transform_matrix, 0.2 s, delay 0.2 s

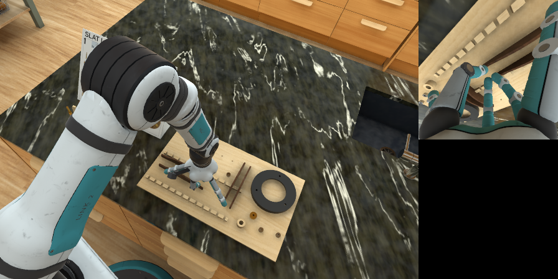R 536 40 66, 1 0 -100, 98 21 1, 13, tips 0 -14 146, 113 -37 129, 9 12 147, -9 12 146, -113 -37 129. Base. Camera 205 -214 954, 45 32 -83, 66 -75 7
matrix: -0.213 0.977 0.012 0.536 0.977 0.213 -0.002 0.040 -0.004 0.011 -1.000 0.066; gripper: 0.013; thumb: 0.000 -0.014 0.146; index: 0.113 -0.037 0.129; middle: 0.009 0.012 0.147; ring: -0.009 0.012 0.146; little: -0.113 -0.037 0.129
base: 0.000 0.000 0.000

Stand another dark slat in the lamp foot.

matrix: -0.211 0.977 0.003 0.535 0.977 0.211 -0.005 0.044 -0.005 0.001 -1.000 0.059; thumb: 0.000 -0.013 0.146; index: 0.113 -0.036 0.129; middle: 0.008 0.012 0.147
